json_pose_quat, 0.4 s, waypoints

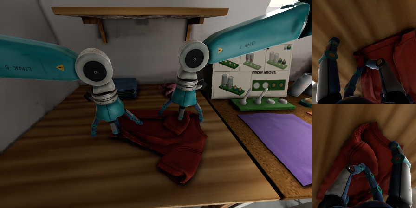R 422 -162 802, 0 0 -100, -91 40 1, 0, tips 0 -5 123, 75 0 122, 0 4 123, -75 0 122. L 421 68 789, 0 0 -100, 99 11 0, 0, tips 0 8 121, 75 0 122, 0 -6 120, -83 0 119. Base. Head -11 37. Camera 162 -17 1077, 78 -16 -61, -20 -98 0
{"right": {"position": [0.422, -0.162, 0.802], "rotation": [0.000, 0.546, -0.838, -0.003], "gripper": 0.000, "thumb": [0.000, -0.005, 0.123], "index": [0.075, 0.000, 0.122], "middle": [0.000, 0.004, 0.123], "ring": [-0.075, 0.000, 0.122]}, "left": {"position": [0.421, 0.068, 0.789], "rotation": [0.002, 0.667, 0.745, -0.001], "gripper": 0.000, "thumb": [0.000, 0.008, 0.121], "index": [0.075, 0.000, 0.122], "middle": [0.000, -0.006, 0.120], "ring": [-0.083, 0.000, 0.119]}, "base": [0.000, 0.000, 0.000], "head": [-0.200, 0.649]}

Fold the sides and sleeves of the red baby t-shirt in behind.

{"right": {"position": [0.409, -0.159, 0.812], "rotation": [0.001, 0.562, -0.827, -0.004], "thumb": [0.000, -0.008, 0.122], "index": [0.088, 0.000, 0.114], "middle": [0.000, 0.007, 0.121], "ring": [-0.088, 0.000, 0.115]}, "left": {"position": [0.417, 0.069, 0.793], "rotation": [0.001, 0.699, 0.715, -0.001], "thumb": [0.000, 0.003, 0.119], "middle": [0.000, 0.002, 0.116], "ring": [-0.085, 0.000, 0.118]}}
